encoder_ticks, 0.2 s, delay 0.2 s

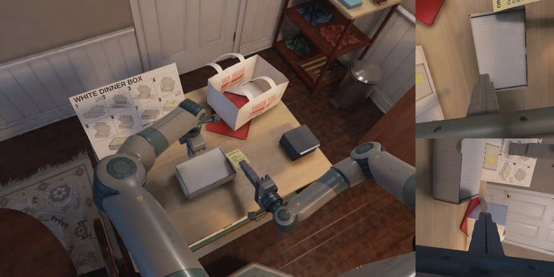R joints 43 28 -105 113 -39 -94 15, 563 -96 123, 97 -1 -25, 25 -1 97, 0. L joints 86 14 -112 73 92 -66 -30, 682 65 146, 0 0 -100, -100 0 0, 0. Torso joints 919. Base. Camera 227 273 1106, 43 -26 -86, -46 -89 4
2533,2370,854,3329,1603,980,2214,0,3024,2209,770,2884,3100,1293,1702,0,919,0,0,2048

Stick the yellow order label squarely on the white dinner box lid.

2542,2223,889,3207,1657,985,2183,0,3024,2209,770,2885,3099,1293,1703,0,919,0,0,2048
